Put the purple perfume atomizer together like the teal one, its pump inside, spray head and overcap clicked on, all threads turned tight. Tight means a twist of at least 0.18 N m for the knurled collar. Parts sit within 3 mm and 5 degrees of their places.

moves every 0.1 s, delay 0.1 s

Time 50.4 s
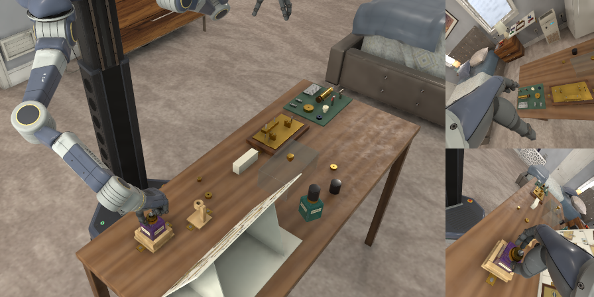C541 R448747459500600501555499584030t515523625i524569625m506568625r490540566l479539560e378674476 L543665625500600500403500525096t515512623i521394624m504394625r487393622l472396602e492676671

Rt501516495i499496498m500497497r500500497l501500497
Rt502519494i499493498m500493497
Rt502520494i499491498m500490497r500500497l501501497
R499500501500502500500t502520494i499490498r500500497
R499500501500519500500t503526491i499486497m500487496l500500498e479502502
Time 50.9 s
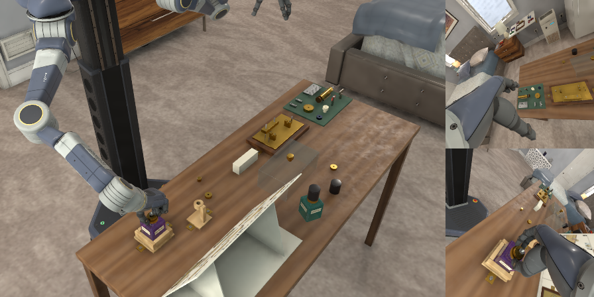C541 R448747459500600500554500584027t515526624i523569624m506569624r490540562l479540556e378674476 L543665625500600500403500525096t515512623i521394624m504394625r487393622l472396602e492676671

R499500501500541500500t503528490m500487495r500500497l500500498
R498500501500550500500t503529490i498486496m500486495l500500498e449508512
R498500500500549500500r500501497l500501498
R499500500500545499500e467496508
R500500501500539499500t505530489l500501498
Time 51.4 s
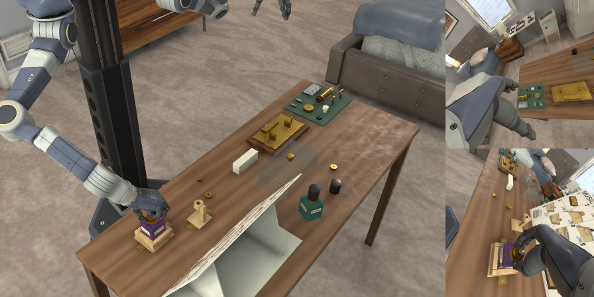C541 R448748459499600500597501523027t514526624i524567625m507568624r490541558l479540553e355675481 L542665625500600500403500525096t515512623i521394624m504394625r487393622l472396602e492676671

R500500501500534500500r499501498e485498505
R500500502500533500500e489516514
R500500502500533500500e493528520
R499500501500533500500t506530489r500502499l500501499
R499500501500534500500
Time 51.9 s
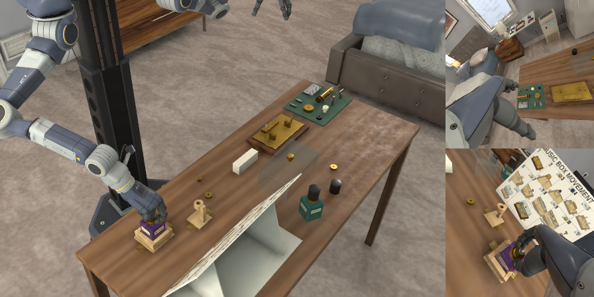C541 R448748459500600500592500460026t514526624i524567625m507568624r490542556l478541551e349683489 L543665625500600500403500525096t515512623i521394624m504394625r487393622l472396602e492676671

R500500500500541501500
R500500500500549501500e528540526
R499500500500553500500
R499500500500555501500e546523511
R498500500500556501500
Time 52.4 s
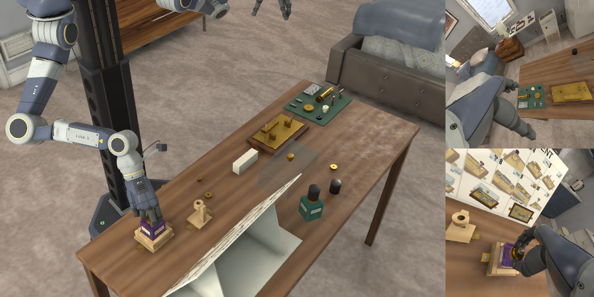C541 R448747459501600501529501404027t515526624i524568625m507568624r490543556l478542550e365701500 L543665625500600500403500525096t515512623i521394624m504394625r487393622l472396602e492676671

R499500500500556501500e555503495
R498500501500556501500
R498500501500556502500e555490493
R498500501501556502500e553483491
R498500501501555501500t504526491i498489497m499489496
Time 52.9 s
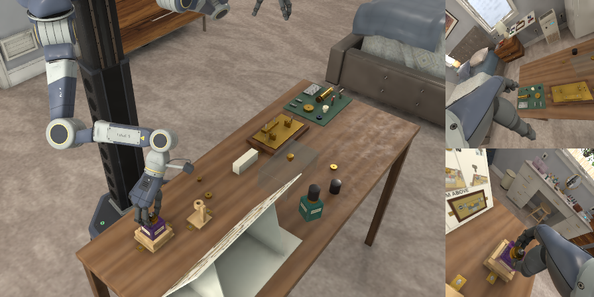C541 R448748459501600500439500420027t515526624i524568625m507568624r490543556l478542550e388701498 L543665625500600500403500525096t515512623i521394624m504394625r487393622l472396602e492676671

R498500501501555500500t502511498i499495499m500495499
R498500502501554500500t500499500i500501500m500501500e541477497
R498499503502537501500t500498500i500502500m501502500
R498499502502515500500t501497500i500503500m500503500
R498499502t501496500i500503500m500503500e501496496
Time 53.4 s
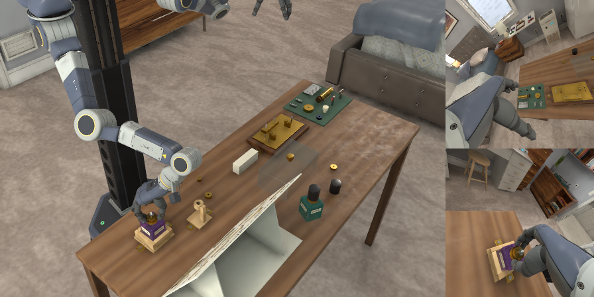C541 R448748458500600499400500503031t514524624i524570625m507571625r490543556l478542550e409690496 L543665625500600500403500525096t515512623i521394624m504394625r487393622l472396602e492676671

R498498502501499500500i500503500m500503500e498496495
R498498501500481500500m500501500e488505497
R499499500500459500500t500498500r500498504l500498503
R498500500500448500500t500499500
R498500501500446500500m500501500r500498507l501498506e457515499
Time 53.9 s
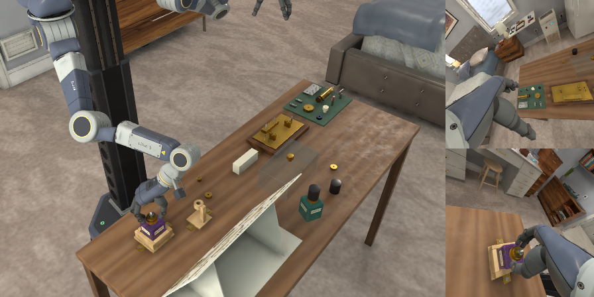C541 R448747459500600500407500463038t515520624i524573625m507573625r490542557l478541552e398695495 L543665625500600500403500525096t515512623i521394624m504394625r487393622l472396602e492676671

R498500501500446501500r500500504l501499503
R499500501500445501500r500500503e451507499
R499500501500445500500r500500502l500500502
R499500501500446500500r500500502e446498501
R499499500500446500500r500500502
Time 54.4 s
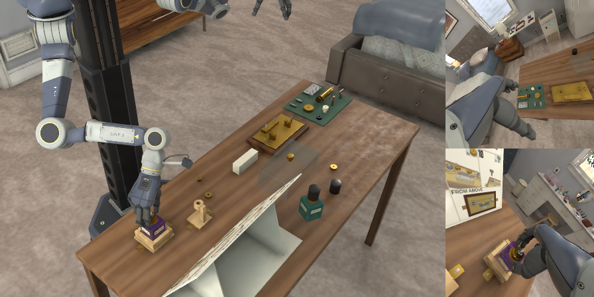C541 R448747459500600500475500403039t515520624i524573625m507574625r490541563l478539556e377699495 L543665625500600500403500525096t515512623i521394624m504394625r487393622l472396602e492676671

R499499500500446500500r500500502l500500502e450482494
R499499500500446499500
R498500500501446499500r500499501e465458477
R498500499501454499500l501500501
R498498497500465499500
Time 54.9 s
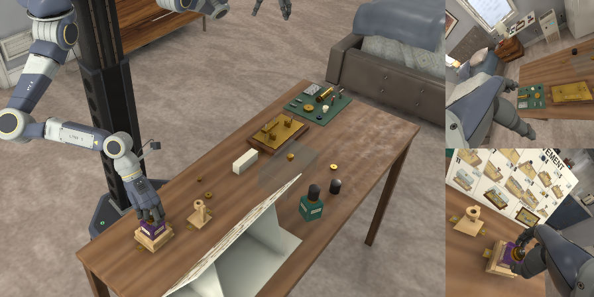C541 R448748460499600500577501436039t515520624i524573625m507574625r490540566l478539559e350681487 L543665625500600500403500525096t515512623i521394624m504394625r487393622l472396602e492676671

R499498498500471500500
R499498498501472500500
R500498497501473500500
R500498497500474499500
R500498499500473499500
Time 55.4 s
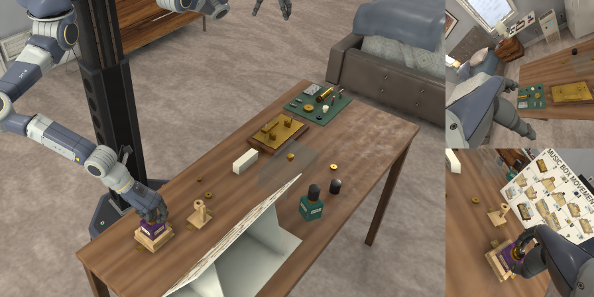C541 R448748459499600500598501482039t515520624i524573625m507574625r490540566l479539560e352668479 L543665625500600500403500525096t515512623i521394624m504394625r487393622l472396602e492676671

R500499500500470500500e513520504
R501499500500463500500e523526505
R500500500500455500500
R499500501500449500500
R500499500500447500500t500502500i500499500m500498500
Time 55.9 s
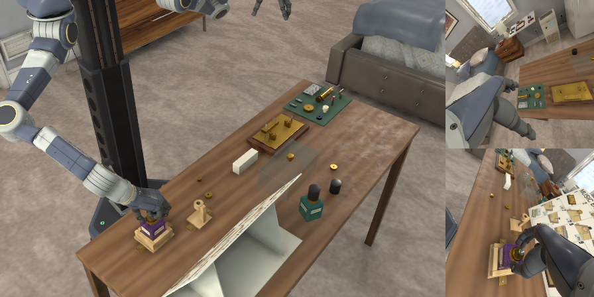C541 R448747459500600500584500554039t515520624i524573625m507574625r490540566l479539560e367676479 L543665625500600500403500525096t515512623i521394624m504394625r487393622l472396602e492676671

R500499500500464499500t500511500i500490500m500490500
R500500501500486500500t500511500i500489500m500489500
Rt500505499i499500500m499500500l500500499
Rt501515496i499498499m499499498r500501498l500500498
R498501500t502526491i498493497m499493496r500500497l500500497
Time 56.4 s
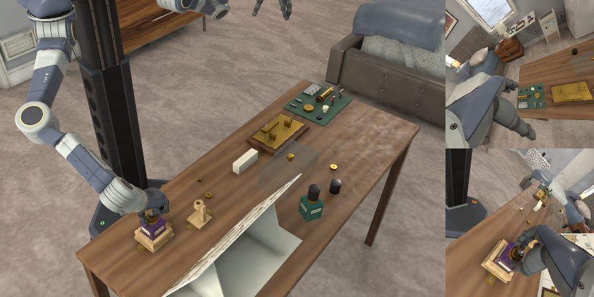C541 R448747459500600501554499584029t515523625i524567626m507567626r490540566l479539560e378675477 L543665625500600500403500525096t515512623i521394624m504394625r487393622l472396602e492676671

Rt503528490i498489496m500489495r500500497
R500500501500501500500t504529490i498484496m500485495r500500497l501500497
R500500502499518500500t504527491r500500497e478503502
R499500502499540500500r500500497l501501498
R498500501500550500500t503529490i498486496r500500497l500500498e448510514
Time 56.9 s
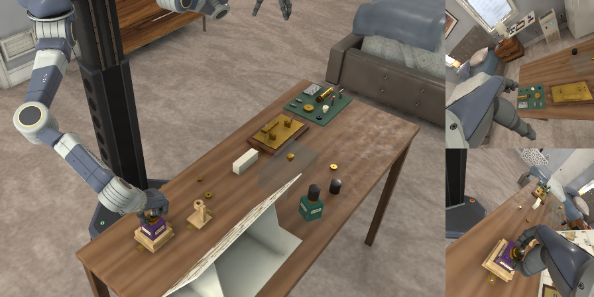C541 R448748459499600500569501572026t515526624i524567625m506568624r490540561l479540555e368677478 L543665625500600500403500525096t515512623i521394624m504394625r487393622l472396602e492676671

R498500500500550500500m500487495l500500498
R498500500500546499500r500501497l500500498e465500511
R499500500500540499500
R499500501500537500500e482506511
R499500501499535500500r499501499l500501499e488524521
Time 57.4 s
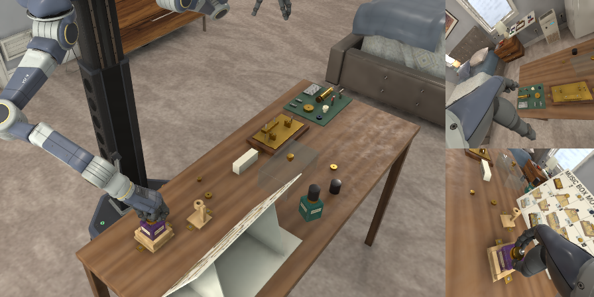C541 R448748459499600501600501502027t514526624i524567625m506568624r490541557l479540552e353677483 L543665625500600500403500525096t515512623i521394624m504394625r487393622l472396602e492676671

R499500501499535499500
R499500501500535500500
R500500501500538500500t505529490r500501499l500501499
R500500500499545500500
R499500500499551500500
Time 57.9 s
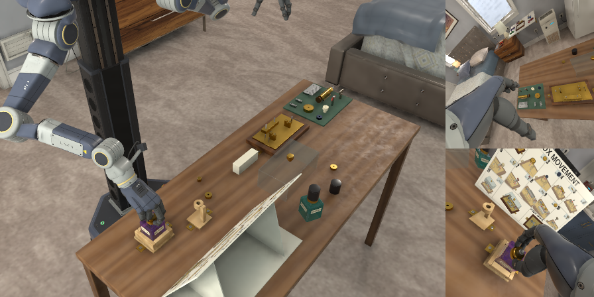C541 R448748459500600501579500438026t513526624i524567625m507568625r490542557l478541551e351692495 L543665625500600500403500525096t515512623i521394624m504394625r487393622l472396602e492676671

R499499500500554501500e542527517
R499500500500555501500
R499500500500555501500e551505495
R499500500500550501500
R499499501499537501500t506529489r500501500
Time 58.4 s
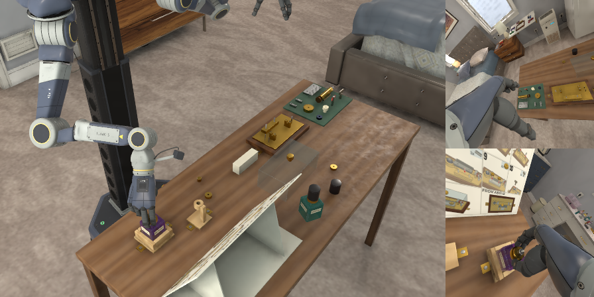C541 R448748459501600501481501402027t514526624i524567625m507568625r490542556l478542551e378704502 L543665625500600500403500525096t515512623i521394624m504394625r487393622l472396602e492676671

R498499501500524501500
R498499501500519500500
R499499501500519500500t504524492i498488496m499489496e518493494
R499499500500519500500t503520494i498490497m499491497
R499499500501518500500i498489497m499490497
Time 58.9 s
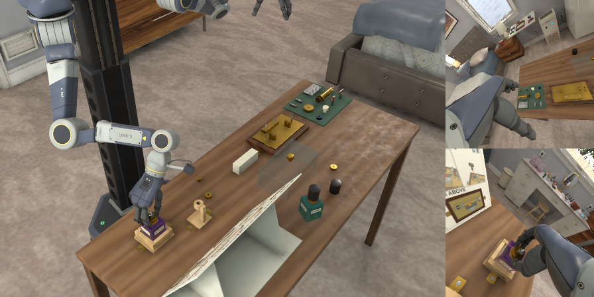C541 R448748459500600500439500420027t515526624i524568625m506568625r490543556l478542551e389701500 L543665625500600500403500525096t515512623i521394624m504394625r487393622l472396602e492676671

R499499501501518500500t504524492i498488496m500489496
R498499501500518500500t506527491i498486496m500487495
R498500501500519500500t506528490i498485495m500485494
R498499501500519500500t507528490
R498499501501519500500
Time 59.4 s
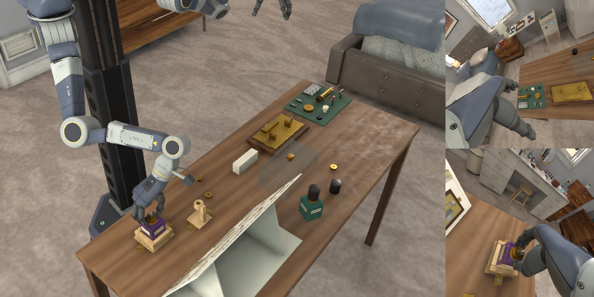C541 R448748459500600500416500446026t513527624i524567625m507569625r490543556l478542551e398699499 L543665625500600500403500525096t515512623i521394624m504394625r487393622l472396602e492676671

R498499501501517500500t509528490
hold
R498499502500503500500t512529490
hold
hold
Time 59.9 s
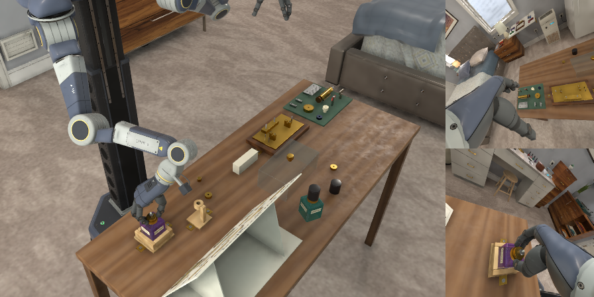C541 R448748459500600500407500462026t511527624i525567625m507569625r490543556l478542551e402697499 L543665625500600500403500525096t515512623i521394624m504394625r487393622l472396602e492676671

R499499501500500500500
Rt513529490i497486496m498484494
hold
hold
R499499500500500500500
Rt513529489
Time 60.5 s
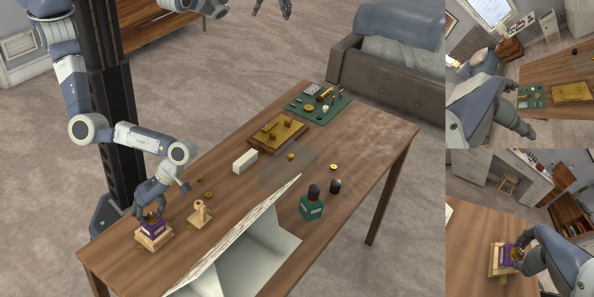C541 R448748459500600500408500462026t512527624i525567625m506569625r490543556l478542551e402697499 L543665625500600500403500525096t515512623i521394624m504394625r487393622l472396602e492676671

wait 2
Rt511525492i497487496m500486495
Rt505511498i499495499m500494499
Rt500499500i500501500m500501500
Rt500498500i500502500m499502500
Rt500497500i500503500m499503500
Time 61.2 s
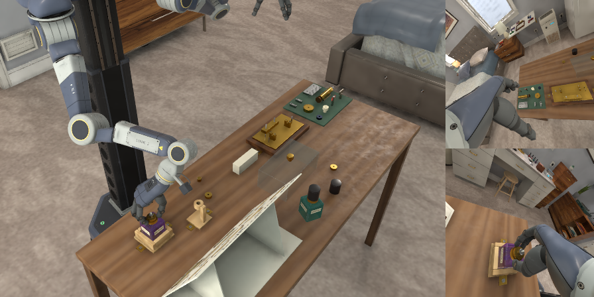C541 R448748458500600500408500461029t512525624i525569625m506571626r490543556l478542551e402697499 L543665625500600500403500525096t515512623i521394624m504394625r487393622l472396602e492676671

Rt501497500i500504500m500503500
Rt501495500i500505500m500504500r500498503l500499503
Rt502496500i499504500m501501500r500497504
R498500500t502498500i499501500r500498506l501498506
Rl500499503
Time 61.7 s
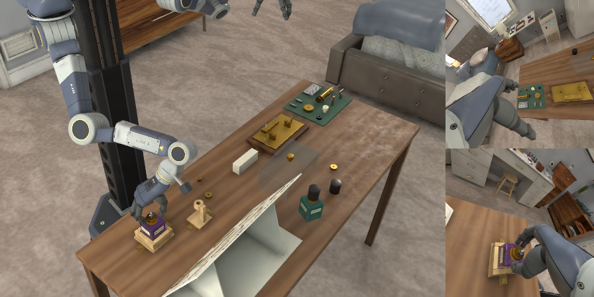C541 R448748459500600500408500462039t514520624i524575625m506574626r490540560l478540554e402697499 L543665625500600500403500525096t515512623i521394624m504394625r487393622l472396602e492676671

Rl500500503
Rr500500502l500500502
Rr500500502
R499499501r500500502
R499494501500501500500r500500502l501500501
R500488500500501499500r500500502e497490487
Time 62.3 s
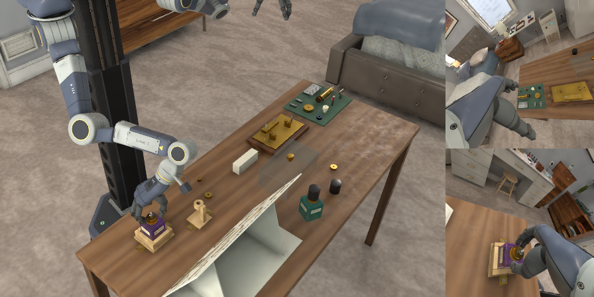C541 R448747459500600500408500462039t515520624i524574625m506574625r490540564l478540558e402697499 L543665625500600500403500525096t515512623i521394624m504394625r487393622l472396602e492676671

R500482500500498499500t500504500i500496500m500495500l501499502e490474469
R498477501500495500500l500499501e486463461
R497474502501492500500t500504500i500496500m500495499e488462465
R500476507501486500500t501500500i499500500m500499499e491469475
R508484520501476501500t501508499i499496500m500495499r500500499l500500499e493484488
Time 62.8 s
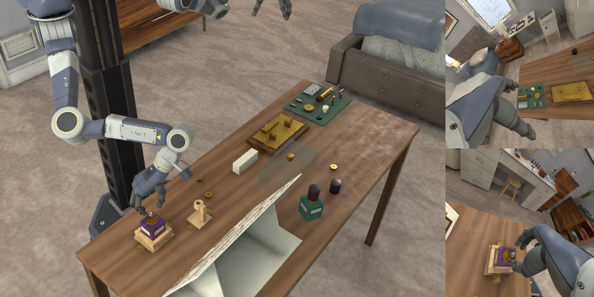C541 R449736459501600499412500453030t515524624i524570625m506569625r490540566l479539560e397684485 L543665625500600500403500525096t515512623i521394624m504394625r487393622l472396602e492676671

R514494532501468501500t500499500i500501500m500501500r500499500l501500500e496495496
R517501536500465500500t500508498i500495499m500496499r500500499l500500499e497500499
R518503536500464500500t499498501i501500500m500501501r500500501l500500501e499499499
R518504536500464500500t500505500i500497500m500497500r500501500l500501500e501498499
R518505536501464499500t501510498i500495499m500495499r500500497l501501498e501496498
